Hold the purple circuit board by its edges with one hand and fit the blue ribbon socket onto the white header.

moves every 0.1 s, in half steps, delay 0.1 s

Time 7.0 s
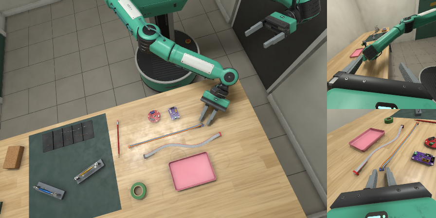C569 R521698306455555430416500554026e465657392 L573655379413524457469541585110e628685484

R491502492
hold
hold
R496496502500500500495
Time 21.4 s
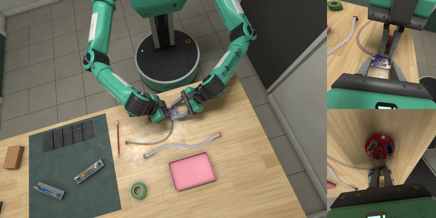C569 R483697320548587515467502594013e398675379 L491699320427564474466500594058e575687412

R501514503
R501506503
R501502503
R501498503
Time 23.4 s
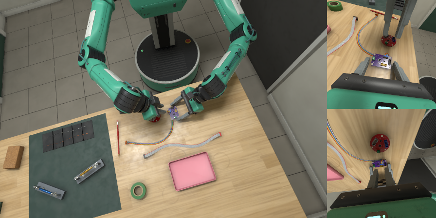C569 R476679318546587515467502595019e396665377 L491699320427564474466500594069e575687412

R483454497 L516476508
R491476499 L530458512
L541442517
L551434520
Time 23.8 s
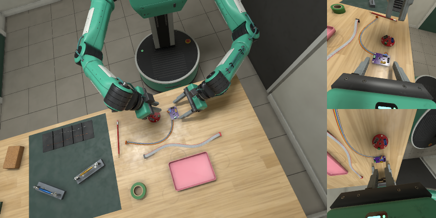C569 R474673317546587515467501594019e396661377 L495693321427563474466500594069e577685413

L550434522e534470510
L540446516e526472507
L526462512
L512482507
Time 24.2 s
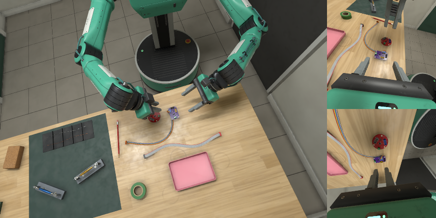C569 R474673317546587515467501594019e396661377 L504681324427563474466500594069e585679415

hold
hold
hold
hold
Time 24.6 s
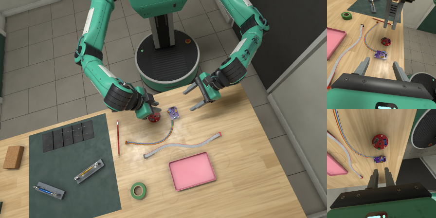C569 R474673317546587515467501594019e396661377 L505679325427563474466500594069e586678415

hold
hold
hold
hold
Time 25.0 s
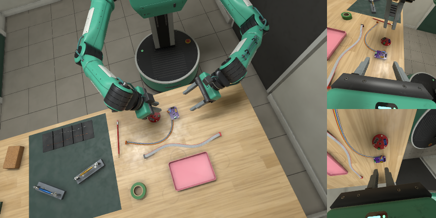C569 R474673317546587515467501594019e396661377 L505679325427563474466500594069e586678415

done
